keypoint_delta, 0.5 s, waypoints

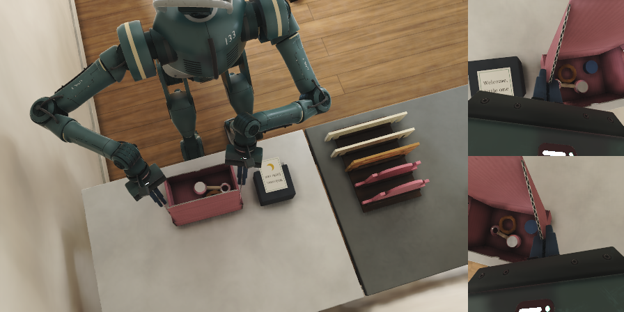R -230 1225 256, 35 82 -45, -79 0 -62, 2. L 24 1225 325, -6 82 -57, -100 0 10, 2. Base. Camera 1381, 0 95 32, 100 0 0

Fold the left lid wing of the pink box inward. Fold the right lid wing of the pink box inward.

R531501518508498499463499479 L451500496552500498542500511 B500500500
